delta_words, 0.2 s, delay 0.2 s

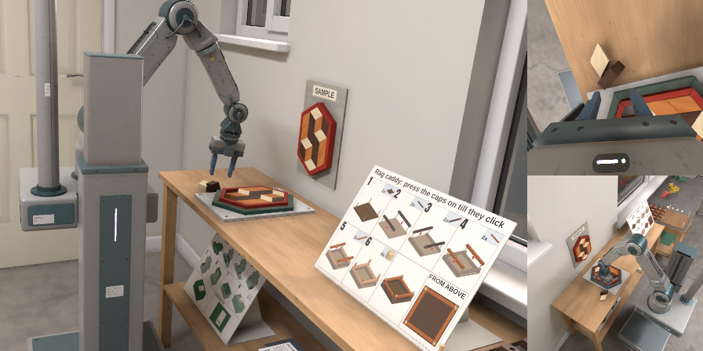R -103 501 1782, -16 98 9, 95 13 30, 53. Base. Camera 585, 2 27 96, 100 -9 0

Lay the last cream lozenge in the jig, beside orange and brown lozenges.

R left 35 down 7 away 31 ccw 15 tipright 5 B500500500
